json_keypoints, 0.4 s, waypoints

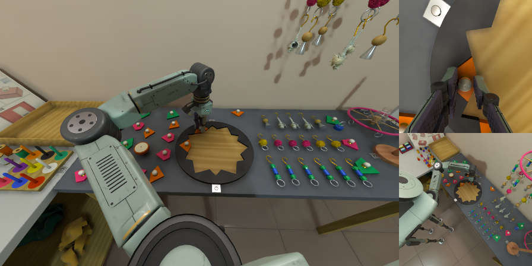R 696 -136 33, 0 0 -100, -95 -31 0, 23. Base. Head -13 45. Camera 235 -19 462, 69 -16 -70, -23 -97 0
{"arm": {"points": [695.4, -136.3, 153.1, 716.3, -129.6, 33.2, 675.5, -142.9, 33.0]}, "base": [0.0, 0.0, 0.000], "head": [-0.234, 0.780]}

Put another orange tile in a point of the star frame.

{"arm": {"points": [695.6, -136.4, 158.8, 717.4, -129.4, 38.9, 674.9, -143.2, 38.7]}, "base": [-0.1, 0.0, 0.000]}
